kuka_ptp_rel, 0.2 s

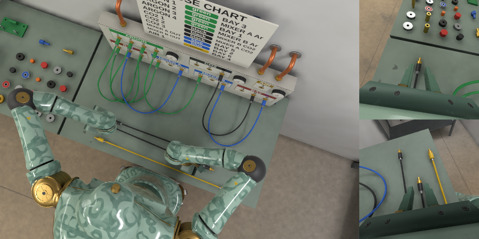R joints 108 26 -121 128 -139 130 -32, 340 -232 875, -3 -64 -77, -100 3 0, 28. L joints 113 45 -128 133 -154 129 -50, 362 330 877, 2 65 -76, 100 -3 0, 28. Torso joints 265. Base. Camera 314 -122 2072, 15 5 -99, 35 -94 0

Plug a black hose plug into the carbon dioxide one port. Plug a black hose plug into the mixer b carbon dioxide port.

R: PTP_REL {A1 -1.79, A2 1.47, A3 -2.53, A4 -0.34, A5 -2.45, A6 -2.23, A7 0.75}
L: PTP_REL {A1 -2.49, A2 1.85, A3 -1.94, A4 -1.34, A5 -2.83, A6 -3.45, A7 0.57}
